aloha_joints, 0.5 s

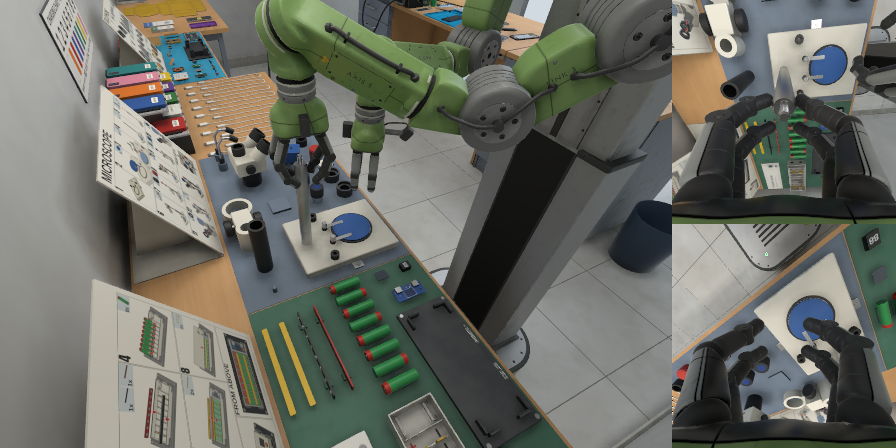R joints -14 -37 36 104 134 129 91, 319 -140 129, 2 0 -100, 55 84 1, 42, tips 19 -29 147, 18 29 147, -18 29 146, -18 -29 147. L joints -35 24 13 78 114 155 143, 482 -86 227, 0 0 -100, -99 11 0, 23, tips 19 19 147, 18 -20 147, -18 -17 146, -18 20 147. Torso joints 843. Base. Camera 649 419 614, -30 -65 -70, -91 42 0
[-0.616, 0.426, 0.219, 1.369, 1.991, 2.699, 2.494, 0.18, 0.019, 0.019, 0.147, 0.018, -0.020, 0.147, -0.018, -0.017, 0.146, -0.018, 0.020, 0.147, -0.242, -0.638, 0.629, 1.819, 2.334, 2.243, 1.585, 0.34, 0.019, -0.029, 0.147, 0.018, 0.029, 0.147, -0.018, 0.029, 0.146, -0.018, -0.029, 0.147, 0.843, 0.000, 0.000, 0.000]

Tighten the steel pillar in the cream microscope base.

[-0.615, 0.442, 0.191, 1.382, 1.983, 2.708, 2.472, 0.03, 0.019, -0.005, 0.135, 0.018, 0.014, 0.130, -0.018, 0.014, 0.131, -0.018, -0.013, 0.131, -0.243, -0.665, 0.673, 1.790, 2.346, 2.224, 1.598, 0.33, 0.019, -0.029, 0.147, 0.018, 0.029, 0.146, -0.018, 0.029, 0.146, -0.018, -0.029, 0.147, 0.843, 0.000, 0.000, 0.000]
